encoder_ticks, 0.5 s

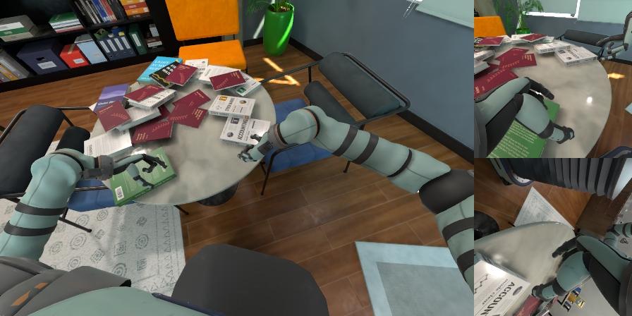R joints 71 35 -61 98 -105 58 46, 489 80 824, 53 63 -56, -85 40 -35, 41, tips 13 3 104, 13 76 105, 5 37 62. L joints -15 44 28 128 111 -84 45, 338 328 818, -13 -66 -74, -99 4 14, 41, tips 13 -3 104, 13 -76 105, 5 -36 62. Torso joints 167. Base. Head 13 46. Camera 185 20 1265, 50 16 -85, 22 -97 -5
2856,2449,1353,3160,853,2713,2574,41,13,3,104,13,76,105,5,37,62,1873,2553,2372,3499,3314,1087,2556,41,13,-3,104,13,-76,105,5,-36,62,167,0,0,2048,2197,2572

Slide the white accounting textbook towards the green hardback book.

2828,2479,1433,2977,990,2743,2438,41,13,3,104,13,76,105,5,37,62,2174,2600,2155,3333,3271,1072,2585,41,13,-3,104,14,-76,105,5,-36,63,167,0,0,2048,2197,2572
